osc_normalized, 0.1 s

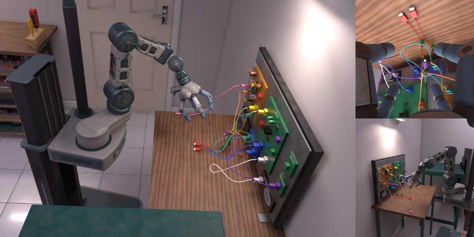R 503 235 204, 56 -21 -80, 78 46 42, 97, tips 0 -58 158, 58 0 157, 0 58 157, -58 0 157. Base. Camera 528 -918 1068, -9 78 -62, 98 18 9

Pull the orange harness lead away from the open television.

[0.092, -0.009, 0.004, -0.004, -0.032, 0.094, -0.13, 0.000, 0.035, -0.001, -0.042, 0.000, -0.001, 0.000, -0.040, 0.000, 0.043, 0.000, -0.003, 0.000, 0.000, 0.000]
